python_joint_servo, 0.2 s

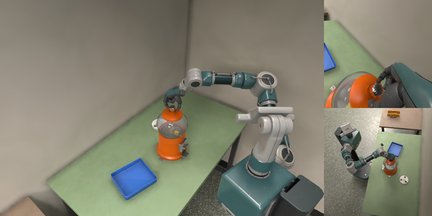R joints 124 36 -105 94 98 -63 32, 584 -44 1172, -1 -1 -100, 89 45 -1, 27, tips 15 18 125, 15 76 125, 7 44 74, -10 40 66, -21 39 59. Torso joints 682. Base. Camera -162 555 1910, 64 -46 -61, -59 -81 -1
arm.servo_j([2.162, 0.633, -1.831, 1.646, 1.710, -1.098, 0.566])
arm.gripper.move(0.027)
arm.move_thumb(0.015, 0.018, 0.125)
arm.move_index(0.015, 0.076, 0.125)
arm.move_middle(0.007, 0.044, 0.074)
arm.move_ring(-0.010, 0.040, 0.066)
arm.move_little(-0.021, 0.039, 0.059)
torso.move(0.682)
base.move(0.000, 0.000, 0.000)

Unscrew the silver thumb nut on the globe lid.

arm.servo_j([2.268, 0.521, -1.949, 1.683, 1.568, -1.233, 1.157])
arm.gripper.move(0.026)
arm.move_thumb(0.016, 0.018, 0.125)
arm.move_little(-0.022, 0.039, 0.059)
